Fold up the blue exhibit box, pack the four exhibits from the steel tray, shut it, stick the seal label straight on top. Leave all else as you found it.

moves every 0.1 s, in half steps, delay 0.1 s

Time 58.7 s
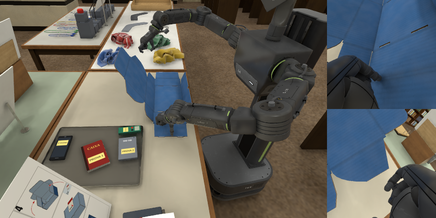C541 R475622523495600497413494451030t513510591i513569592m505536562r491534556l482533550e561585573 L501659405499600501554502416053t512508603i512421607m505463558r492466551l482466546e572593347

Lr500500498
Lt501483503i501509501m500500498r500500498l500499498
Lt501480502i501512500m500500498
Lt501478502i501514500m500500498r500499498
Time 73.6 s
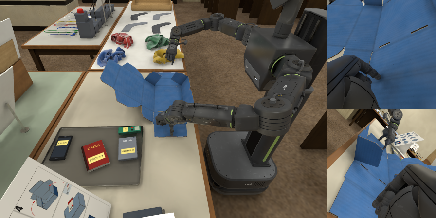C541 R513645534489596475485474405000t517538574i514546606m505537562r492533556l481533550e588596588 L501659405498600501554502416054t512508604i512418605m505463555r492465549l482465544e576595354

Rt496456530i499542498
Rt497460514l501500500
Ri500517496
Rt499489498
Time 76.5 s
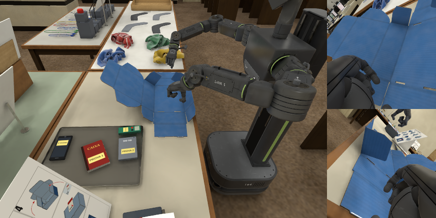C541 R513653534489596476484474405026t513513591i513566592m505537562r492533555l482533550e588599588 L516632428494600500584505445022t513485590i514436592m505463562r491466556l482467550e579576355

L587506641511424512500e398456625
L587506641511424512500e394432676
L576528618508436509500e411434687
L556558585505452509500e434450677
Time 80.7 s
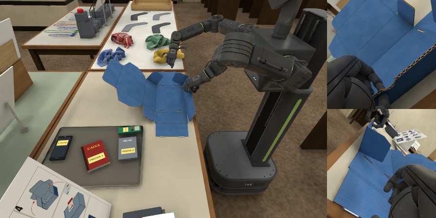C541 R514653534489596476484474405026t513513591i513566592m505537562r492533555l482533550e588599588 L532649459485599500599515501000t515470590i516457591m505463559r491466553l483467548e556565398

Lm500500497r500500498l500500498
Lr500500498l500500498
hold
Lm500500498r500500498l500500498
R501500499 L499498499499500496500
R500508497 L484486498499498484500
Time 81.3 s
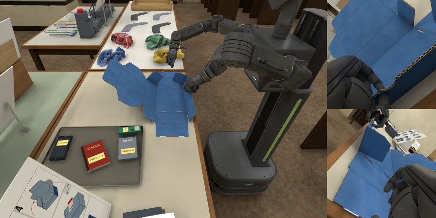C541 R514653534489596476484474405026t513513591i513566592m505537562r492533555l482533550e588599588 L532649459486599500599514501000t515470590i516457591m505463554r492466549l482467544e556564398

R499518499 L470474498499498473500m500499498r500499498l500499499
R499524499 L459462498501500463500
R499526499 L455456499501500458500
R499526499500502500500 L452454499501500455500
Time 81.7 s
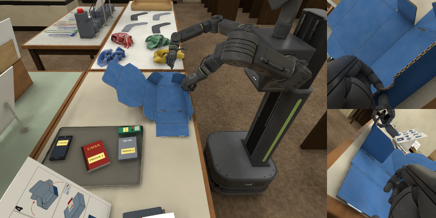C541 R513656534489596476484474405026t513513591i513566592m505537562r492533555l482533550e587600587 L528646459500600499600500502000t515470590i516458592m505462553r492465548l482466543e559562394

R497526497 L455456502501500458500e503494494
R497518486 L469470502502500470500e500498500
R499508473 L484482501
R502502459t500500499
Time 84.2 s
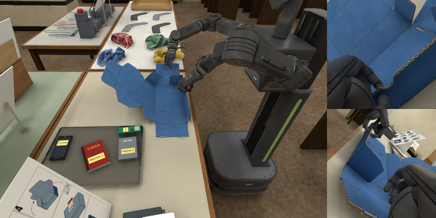C541 R510644520489596476483474405026t514513591i513566592m505537562r492533555l482533550e582594584 L526649459498600500600502501000t515471589i516459591m505462552r492465548l482466543e558562397

R499428432
R500436425
R500446419
R501454414e463472469
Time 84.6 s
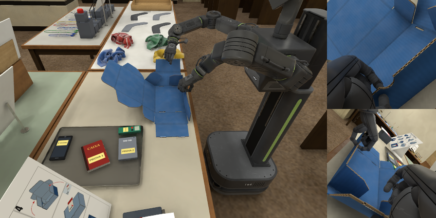C541 R510632509489596476483475405026t514513590i513566592m505537562r492533555l482533550e578590581 L526649459498600500600502501000t515471589i517459590m505462552r492464547l482465543e558562397

R501464411t500501500e461470465
R499474409t501501500e457474461
R502488410e459478459
R501500411t502500500e459482457
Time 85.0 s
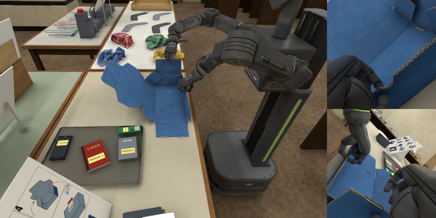C541 R510627495489597476483475405025t514514590i513566592m505537562r492533555l482533550e571586575 L526649459498600500600502501000t515471589i517459590m505462552r492464547l482465543e558562397

R502514415 L503510500
R502524424
R501514463
R501492518
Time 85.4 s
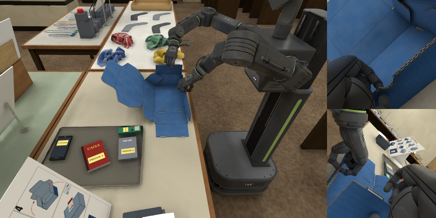C541 R510629482489597476484475405026t515513590i513566592m505537562r492533555l482533550e566584569 L526649459498600500600502501000t515471589i517459590m505462552r492464547l482465543e558563397

R503476561
R501478582e541506543
R501488585t500499500
R501494585
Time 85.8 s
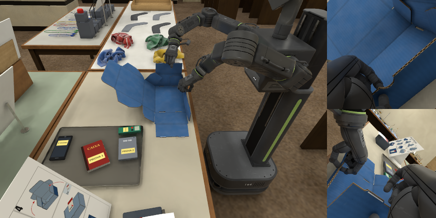C541 R510626490489596476483474405026t516513590i513566592m505537562r492533555l482533550e571585575 L526649459498600500600502501000t515471589i517459590m505462552r492464547l482465543e558563397

R501502582t499499500
R501508582t499500500
R501514579
R501518576
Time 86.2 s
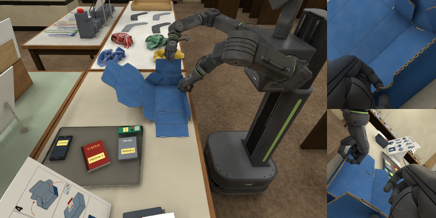C541 R510627504489596476483474405027t515512590i513566592m505537562r492533555l482533550e577589581 L526649459498600500600502501000t515471589i517459590m505462552r492464547l482465543e558563397

R501514579t499500500e529512522
R501506585e531504521
R501498574
R500496547500500500500
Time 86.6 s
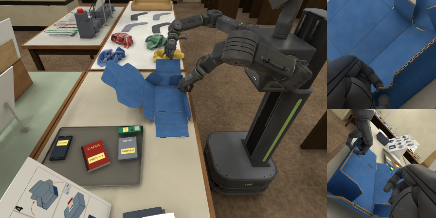C541 R510629519489596476483474405026t514512590i513566592m505537562r492533555l482533550e583590585 L526649459498600500600502501000t515471589i517459590m505462552r492464547l482465543e558563397

hold
hold
hold
hold
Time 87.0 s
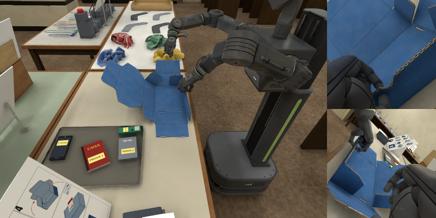C541 R510629521489596475483474405026t514512590i513566592m505537562r492533555l482533550e583590585 L526649459498600500600502501000t515471589i517459590m505462552r492464547l482465543e558563397

hold
R501468477507504496500t499496501i500504500 L501508499t502490496i501507496
R500442450516508490500t499491507i499509507 L501506499t500497499i500502499
R497448404526514484500t499488511i499514513 L503502500t500501500i500499500
R493480365532518481500t500487512i500513512e424432429 L503500500t500502500
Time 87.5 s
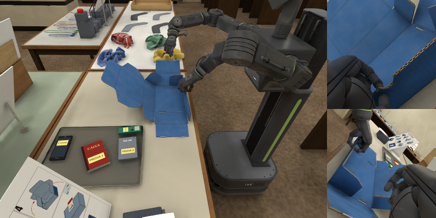C541 R510624517491598480481479404035t513507594i512573596m505537562r492533555l482533550e580586582 L526649459499600500600501501000t515471589i516459590m505462552r492464547l482465543e558563397

R497512340529514484500t501492508 L503498500t500503500i500498500
R501530333521510491500t502496504 L501490499t500503500i500497500
R505548340t500500501e420474405 L501458499t500506502i499491501m500501502r500500501l500500501
R508566357t499499500e430492412 L500424494501502501500t499512501i498484501m500501506r500501503
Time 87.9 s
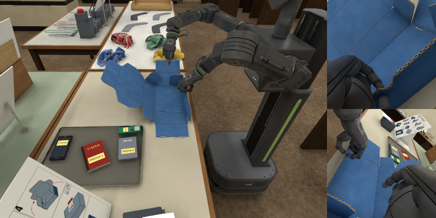C541 R509625494499600496472496404051t514496605i513583605m505537562r492533555l482533550e566578568 L526648459499600500600501501003t514474589i516456590m505462552r492464547l482465543e558562397

R508590398501500501500e446516435 L488408470506506503500t498515501i498482501m500502506r500503504l500501504
R507612441e460538458 L473414437513514505500t499509500i498487500m500501506r500501505l500501503
R503626475500500500500e471552475 L454440400521522508500t500503500m500500505e563526343
R502628490e478558483 L441462374527528511500t501498500i499498500r500500502l501501503e572576312
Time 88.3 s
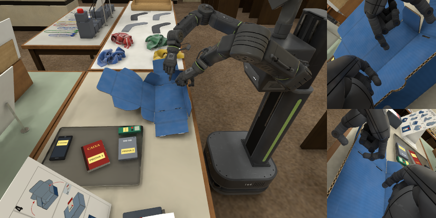C541 R510640478499600498472498404052t513495604i513583605m505537562r492533555l482533550e558581559 L523635454497600504600503497024t513488591i514438591m505464559r492466552l481466547e567557383

R503608497e483552488 L431480356528532512500t500497500r500500502e585606314
R503582497e489542491 L429488347529534513500e594616338
R503550500 L427490346529534513500t500498500r500500502l500500501e593608372
L427490346529534513500l500500501e584594406
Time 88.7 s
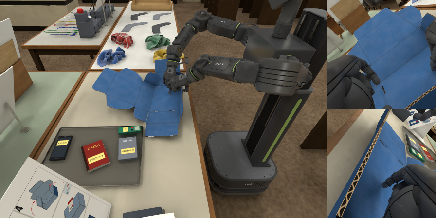C541 R510656477500600498472498404052t513495604i513583605m505537562r492533555l482533550e556588557 L512631432494598520597510480022t513485591i513437591m505464562r492466554l482467549e581574355

L426488344529534513500e565584435
L427488351528530515500
L447488393521522513500
L472492441512512510500
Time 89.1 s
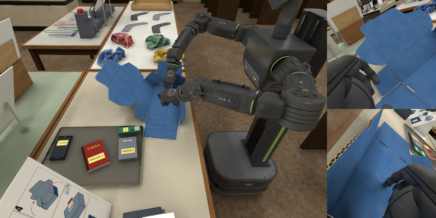C541 R510658477499600498472498404052t513495604i513583605m505537562r492533555l482533550e556589557 L501630408494593537592520465022t514484591i513437591m505464562r492466555l482467550e589587346

hold
hold
L501498501
hold
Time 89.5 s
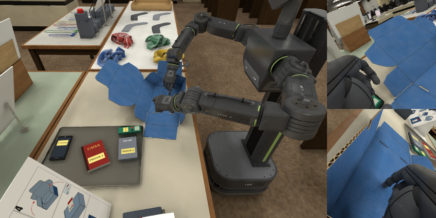C541 R510658477500600498472498404052t513495604i513583605m505537562r492533555l482533550e556589557 L498629403492591541590524463022t514484591i513437591m505464562r492466555l482467550e590588346

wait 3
L503498503
R503500503 L504498504
hold
L504498504
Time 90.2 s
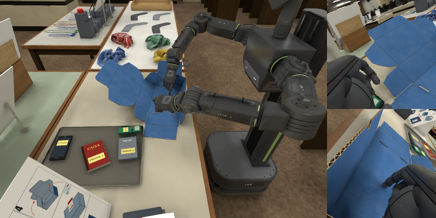C541 R510658477500600498472498404052t513495604i513583605m505537562r492533555l482533550e556589557 L498629403492591540590524463022t514484591i513437591m505464562r492466555l482467550e590588346

R503498503
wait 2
R501502501
R501508501 L501498501
R501514501
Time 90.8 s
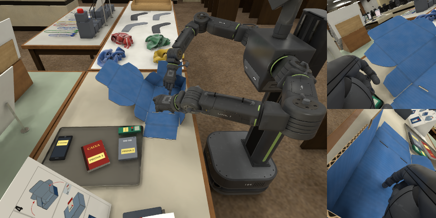C541 R510659477500600498472498404052t513495604i513583605m505537562r492533555l482533550e556589557 L498629404492591540590524463022t514484591i513437591m505464562r492466555l482467550e590588346

R503516500
R503520500
R501522501t500502501
R503526503
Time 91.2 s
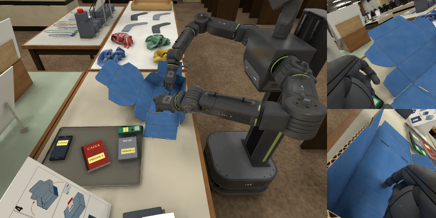C541 R510659477499600498472498404054t512494604i513583605m505537562r492533555l482533550e556589557 L499629403492591540590524463022t514484591i513437591m505464562r492466555l482467550e590588346

Rt501503501
R501528504
Rt501504501
Rt502504501
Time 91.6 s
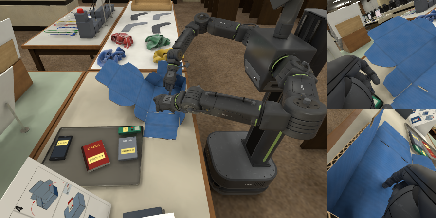C541 R510659477499600498471498404054t512493604i512583605m505537562r492533555l482533550e556590557 L499629404492591540590524463022t514484591i513437591m505464562r492466555l482467550e589588346

Rt502505501
hold
Ri500501500
Rt502506501
Lt508495502i500494502m500500505r500500501
Lt529481501i501473505m499492526r499500513l500501503
Rt502506501 Lt541463493i503458500m497456543r497478540l497494525
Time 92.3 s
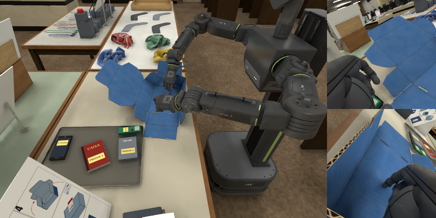C541 R510659477499600498472498404053t512494604i513583605m505537562r492533555l482533550e556590557 L499629404492591540590524463021t518482592i513433593m505464565r492467556l482467550e589588346

Lt535450480i507453489m498419526r492435540l489465537
Lt511446470i507470487m500419501r494417516l481436522
Rt502507502 Lt494459474i506486490r496434491l485439501
R501526501 Lt489477484m501480486l494462487
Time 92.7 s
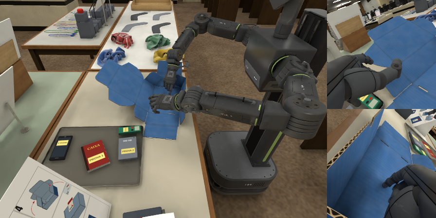C541 R510659477499600498472497404053t512494604i513584605m505537562r492533555l482533550e556590557 L499629404492591540590524463027t557421566i520383585m504379593r485390592l465413584e589588346

Ri500499500 Lt493495498i499507507m500499499l500491494
Lt496512509i493532521m499536516r501514509l500503502
Lt490525513i492560523m500576504r503559511l506533511
Rt502508502 Lt480535508i495565514m501581473r506580483l514560494
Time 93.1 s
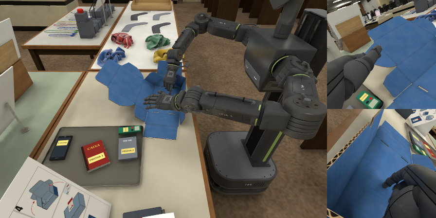C541 R510659477499600498472498404053t512494604i513583605m505537562r492533555l482533550e556590557 L499629404492591540590524463010t548420568i517399598m503394602r486391592l465405579e589588346

L499500501t472538498i499548502m502552461r506565462l514557473
Lr504528459l516531464
Rt503509502 Lt487516495i500507499l507506476
Li501503499m500501494
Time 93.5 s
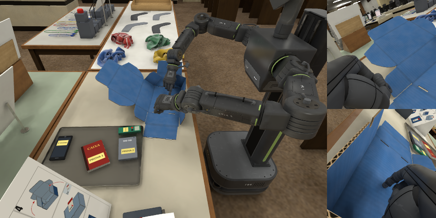C541 R510659477499600498472498404053t512494604i513583605m505537562r492533555l482533550e556590557 L499629404492591540590524463000t522460571i514456606m505463568r492466560l481467555e589588346

L491506503i501503499r500500497l500500497
R501530501t503509502 L460528510503496500500t499501499
Rt503510502 L425554519506494500500i500499500
L395574526507490502500
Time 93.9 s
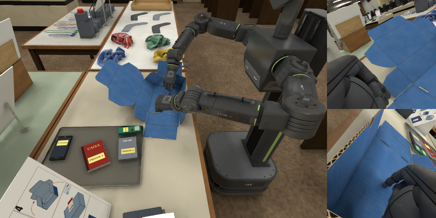C541 R510659477499600498472498404053t512494604i512583605m505537562r492533555l482533550e556590556 L496631404492591541590525463000t518463568i515461604m505464563r492466555l481467550e585589348

L382584530510490502500i499499500
L376586530508488503500i499500500e403562581
L376588530510488502500e406572595
Rt503511501 L378588531508486503500i500499501
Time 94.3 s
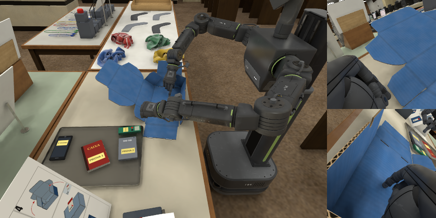C541 R510659477499600498472498404053t512494604i513583605m505537562r492533555l482533550e556590556 L477643409490589545591526469000t518464568i515462604m505464563r492466555l481467550e569599360

R503528503 L389584534510488502500i500498501
L437564547510492496500
R501528501t503511502 L489538555509498489500
L526498544507508485500
